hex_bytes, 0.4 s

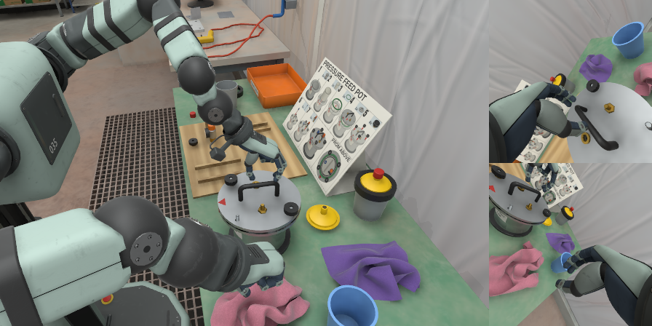R 4 460 267, 0 100 0, 84 0 55, 22, tips 13 22 105, 20 56 105, 5 56 105, -8 34 56. L 30 494 556, 0 100 1, -100 0 -3, 41, tips 12 -13 104, 20 -66 105, 5 -66 105, -8 -34 55. Camera 719, -2 63 77, 100 3 0

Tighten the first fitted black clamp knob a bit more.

800800800800800800B998008008008008008008008008008008008006DF94D7668127FE4B07EF800800800800800800800800800800800800
